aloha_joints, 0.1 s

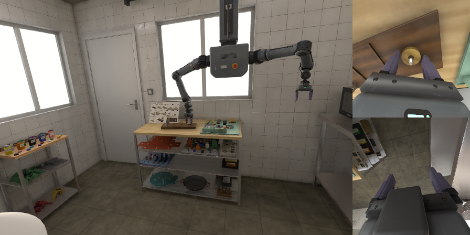R joints 78 126 -106 110 -63 -2 72, 100 -640 338, 0 0 -100, 0 -100 0, 94. L joints 45 69 -122 93 -15 -18 -95, 179 459 58, 0 0 -100, -36 -93 0, 59. Torso joints 763. Base. Camera -1780 -101 655, 91 33 -25, 33 -94 -7
[0.783, 1.208, -2.129, 1.629, -0.267, -0.315, -1.655, 0.63, 1.355, 2.199, -1.855, 1.914, -1.095, -0.032, 1.258, 1.00, 0.763, 0.000, 0.000, 0.000]

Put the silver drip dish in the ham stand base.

[0.832, 1.302, -2.114, 1.745, -0.323, -0.347, -1.673, 0.63, 1.355, 2.199, -1.855, 1.914, -1.095, -0.032, 1.258, 1.00, 0.763, 0.000, 0.000, 0.000]
